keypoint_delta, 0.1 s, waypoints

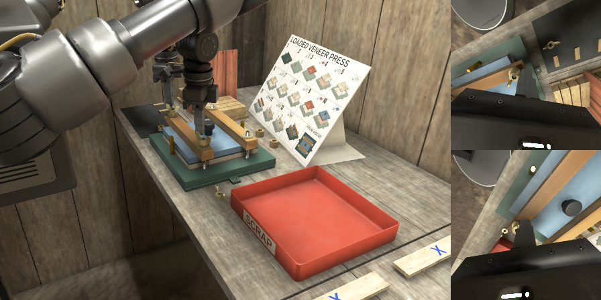R -61 392 832, 0 100 0, 19 0 98, 0. L -161 392 1022, 1 100 0, 16 0 99, 0. Base. Camera 488, 0 47 88, 100 0 0

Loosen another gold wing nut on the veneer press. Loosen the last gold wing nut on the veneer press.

R495500499500500500501499500 L496499498500501505498501496 B500500500
